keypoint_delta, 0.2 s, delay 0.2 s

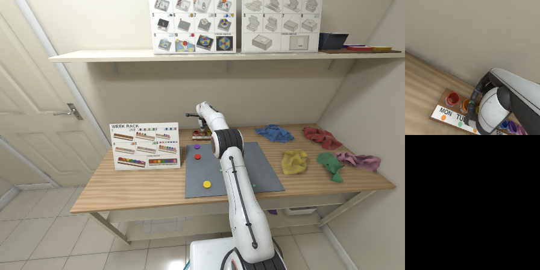R 3 665 886, 0 100 -1, 11 1 99, 1, tips 24 49 155, 26 80 157, 10 63 92, -14 60 82, -30 59 74. Base. Camera 736, 0 63 78, 100 0 0

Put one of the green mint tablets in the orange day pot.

R499516502501500506500500497t501503499i501497498m500499503r500500501l500499502
